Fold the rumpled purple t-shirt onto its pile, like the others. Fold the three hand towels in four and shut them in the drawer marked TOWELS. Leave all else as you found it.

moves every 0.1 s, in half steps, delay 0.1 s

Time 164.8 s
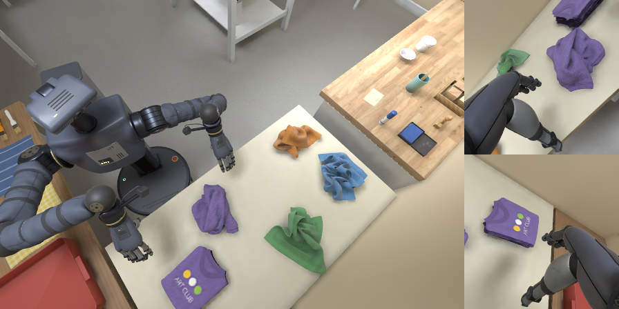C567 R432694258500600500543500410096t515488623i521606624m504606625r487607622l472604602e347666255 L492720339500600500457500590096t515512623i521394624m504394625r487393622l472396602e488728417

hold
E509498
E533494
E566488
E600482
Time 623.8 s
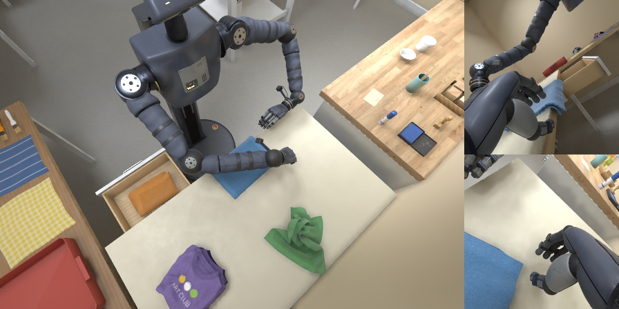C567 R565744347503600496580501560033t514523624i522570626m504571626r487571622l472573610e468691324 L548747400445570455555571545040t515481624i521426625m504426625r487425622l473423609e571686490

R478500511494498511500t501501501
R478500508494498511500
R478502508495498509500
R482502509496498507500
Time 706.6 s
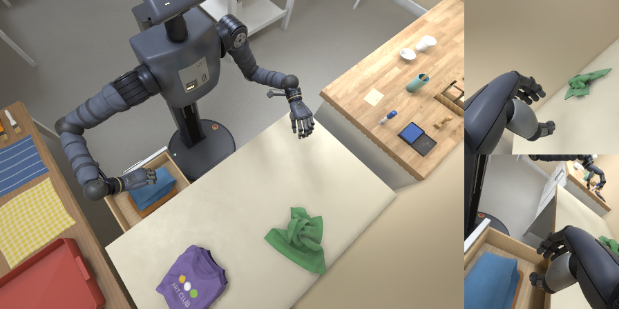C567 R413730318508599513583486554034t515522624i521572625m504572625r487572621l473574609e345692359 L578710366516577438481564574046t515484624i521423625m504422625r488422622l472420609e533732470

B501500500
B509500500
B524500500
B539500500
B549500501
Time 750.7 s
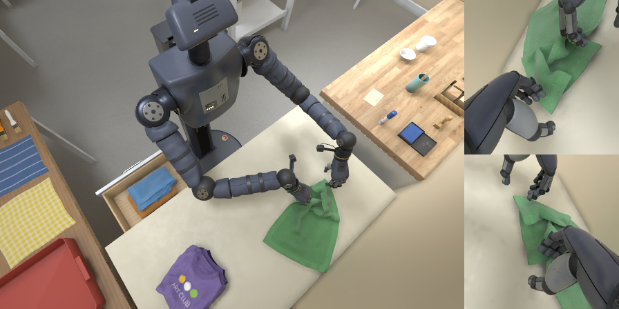C567 R580746307495600501597505474045t515517625i521577625m504577626r488578622l472580609e479705302 L619746327500600505494495600046t515484624i521423626m504423626r488422621l472421609e586711418

R500528500 L497526500
R500518500 L500518500
R500510500 L500510500
R499506502502500501500
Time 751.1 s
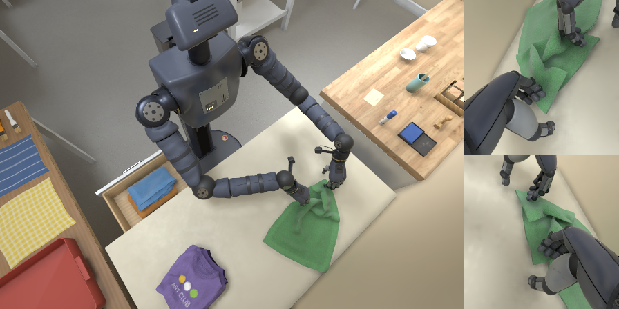C567 R580751307495600501597505474045t515517625i521577625m504577626r488577621l472580609e479707304 L619751327500600505495495600046t515484624i521423626m504423626r488422621l472421609e585712418

Li500500499
hold
R500504500
L500502500
hold
L500504500
Lm499499499
Rr500501500 L500504500
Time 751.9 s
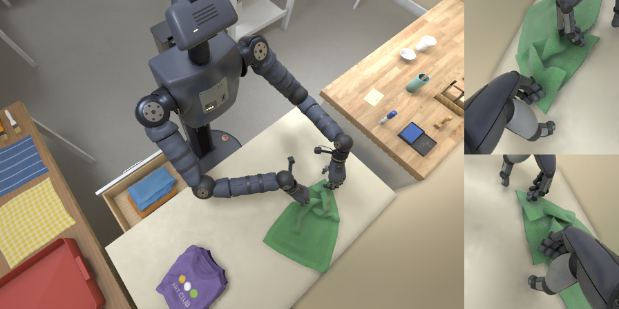C567 R580751307495600501597505474045t515517625i521577625m504577626r488578621l472580609e479707304 L619752327500600505495495600046t515484624i521423625m504423625r488422621l472421609e584713418

R499506502 L500504500502500501500i500500501
hold
Rr500501501 Lm500500501
R500504500
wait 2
R491504498 L493504502
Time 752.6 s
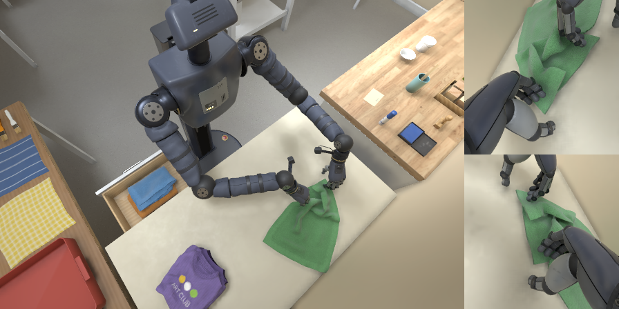C567 R580751307495600501597505474045t515517625i521577625m504577626r487578622l472580609e479707304 L619752327500600505495495600046t515484624i521423626m504423625r488422621l472421609e584713418

R477504497 L483506504i501500500
R461504494 L471504507m501499501
R451502491 L461504509
R446500490r500499500 L455504510
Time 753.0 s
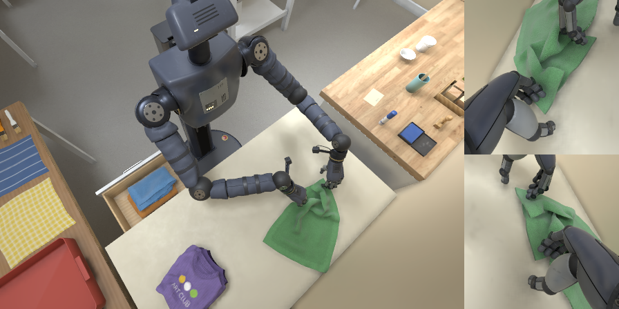C567 R575751307495600501597505474045t515517625i521577625m504577626r487579622l472580609e475708302 L616752327500600505495495600046t515484624i521423626m504423625r488422621l472421609e584714420

R445502491 L455506510
R447504492 L457506511i500499499
R448506491 L457506511
R446506490 L455506510
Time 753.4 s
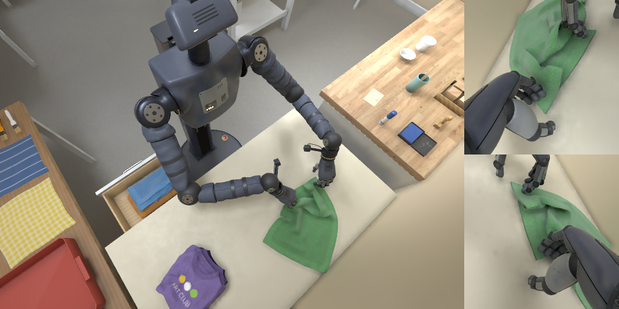C567 R564752305495600501597505474046t515517625i521577625m504577626r487578622l472580609e463711298 L607752329500600505495495600046t515484624i521423625m504422626r488422621l472421609e581717424

R445504491i501500500m500500499 L455504510
R445504491 L455504510m500499500
R446504490 L455506510i500500501
R446504490 L455504510
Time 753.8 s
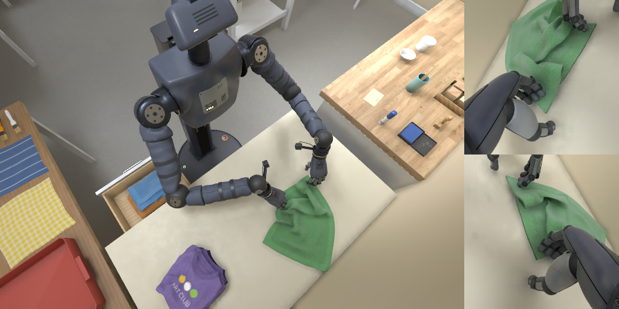C567 R552752303495600501597505474046t515517625i521578625m504578625r487578622l472580609e452713296 L598752331500600505495495600046t515484624i521422625m504423626r488422621l472421609e579719428

R445502491 L455504510i499501501
R445502491m501500500 L455506510
R446504490 L455506510
R448504491i499499500 L455506510m499500500
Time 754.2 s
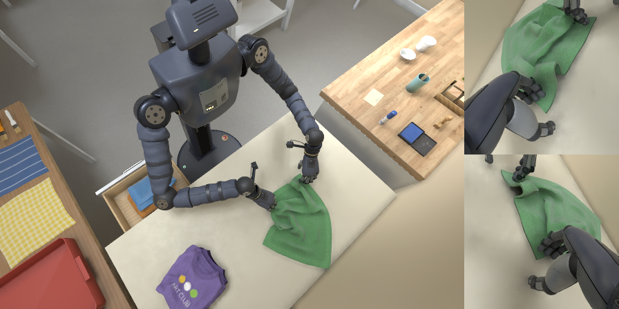C567 R540752301495600501597505474046t515517625i522578625m504578625r487578622l472580609e440712294 L589752333500600505495495600046t515484624i520423626m504422625r488422621l472421609e575722431

R447502492m500499501 L455506510
R445502491 L455506510i501500499
R446502490 L455506510
R446504490m499499500 L455504510m501500500
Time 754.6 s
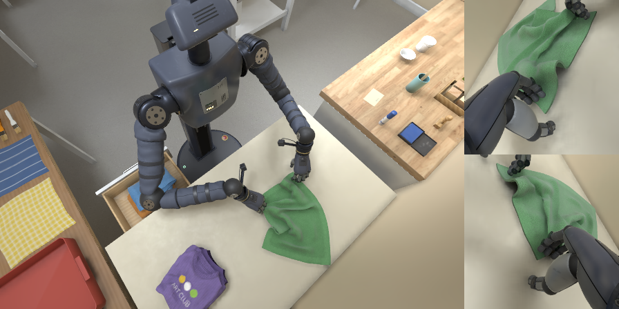C567 R529752299495600501597505474046t515517625i521577625m505578626r487578622l472580609e428710293 L580752335500600505495495600046t515484624i520423625m503423625r488422621l472421609e567727431

R446504490 L457504511
R446502490m499499500 L455506510
R446502490 L455506510i501500501
R450504492m500499500 L458504510m500499501
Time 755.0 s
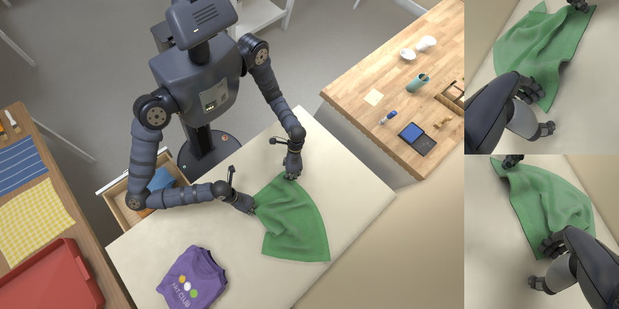C567 R518752297495600501597505474046t515517625i521577625m504578626r487578622l472580609e416707293 L570752337500600505495495600046t515484624i521423625m504423625r488422621l472421609e558732431

R454504493i501500500 L462506508
R462504492 L469506506
R474502494 L476506507503500500500
R485504496 L486506504
